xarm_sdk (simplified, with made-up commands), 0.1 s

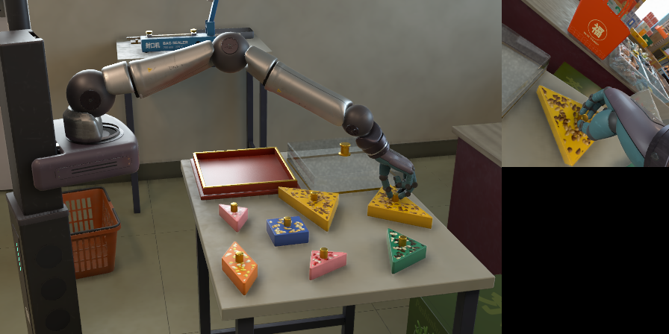R 725 -350 51, 0 0 -100, 94 -35 0, 9, tips 16 38 124, 22 62 123, 3 61 122, -10 40 66, -22 39 60. Base. Camera -332 -1574 792, 43 82 -39, 88 -47 0
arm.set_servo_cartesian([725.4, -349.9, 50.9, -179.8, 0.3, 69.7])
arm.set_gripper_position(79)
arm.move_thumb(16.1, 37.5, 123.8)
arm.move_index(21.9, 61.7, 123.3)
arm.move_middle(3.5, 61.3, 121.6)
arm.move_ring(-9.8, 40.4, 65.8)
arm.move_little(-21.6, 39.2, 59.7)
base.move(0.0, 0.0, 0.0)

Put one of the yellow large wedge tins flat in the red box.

arm.set_servo_cartesian([725.4, -349.9, 51.3, -179.9, 0.3, 69.7])
arm.set_gripper_position(0)
arm.move_thumb(15.4, 49.1, 119.9)
arm.move_index(21.3, 55.8, 121.3)
arm.move_middle(4.2, 56.6, 119.7)
arm.move_ring(-9.8, 40.5, 65.9)
arm.move_little(-21.2, 39.2, 58.9)
base.move(-0.1, 0.1, 0.0)
